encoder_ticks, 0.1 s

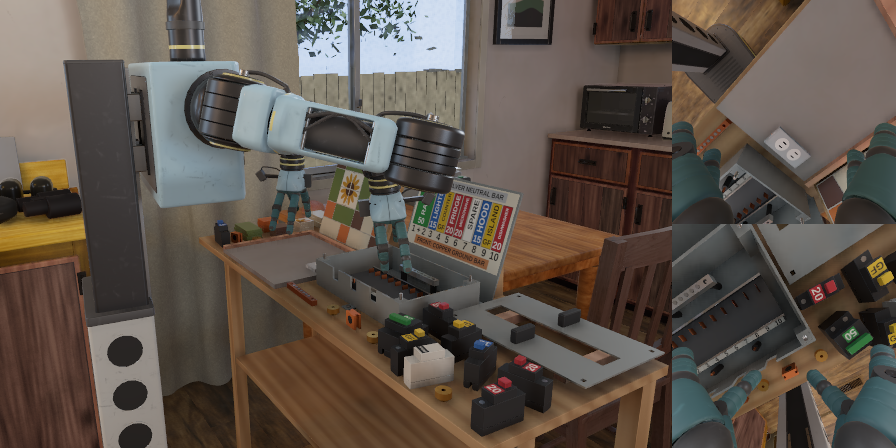R joints 75 46 -90 123 -111 88 12, 389 -133 131, 10 -4 -99, -40 -92 0, 112, tips 19 -92 115, 19 89 117, -19 33 131, -19 -34 131. L joints 89 75 -109 136 -104 79 115, 322 250 121, -3 3 -100, 61 79 1, 112, tips 19 92 115, 19 -92 115, -19 -78 125, -19 78 125. Torso joints 747. Base. Camera -147 -1078 497, 39 88 -26, 91 -41 -2
2905,2573,1019,3452,785,3046,2182,112,19,-92,115,19,89,117,-19,33,131,-19,-34,131,3057,2898,812,3596,861,2944,3360,112,19,92,115,19,-92,115,-19,-78,125,-19,78,125,747,0,0,2048

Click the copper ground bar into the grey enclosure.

2864,2709,1004,3533,705,3077,2484,112,19,-92,115,19,92,115,-19,34,131,-19,-34,131,3070,2773,776,3600,839,2945,3085,112,19,92,115,19,-92,115,-19,-79,125,-19,79,125,747,0,0,2048
